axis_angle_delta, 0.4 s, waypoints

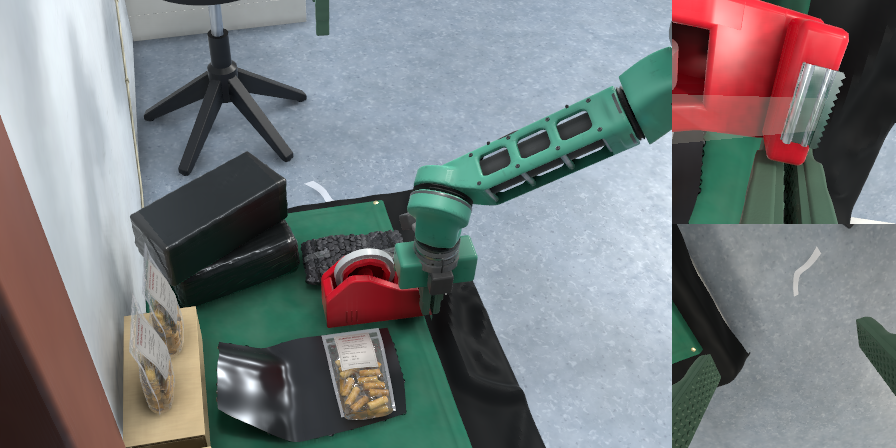R 253 -279 266, 0 0 -100, 0 -100 0, 104. L 122 225 32, 0 0 -100, -100 -7 0, 5. Base. Camera 320 990 1005, -5 -70 -71, -100 8 -1

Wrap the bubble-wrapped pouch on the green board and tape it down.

right position: 0.0 0.0 0.0
left position: -0.7 0.0 0.6; rotation: -0.46 -0.45 0.76 0.1; gripper: 0.0
base: 0.0 0.0 0.0
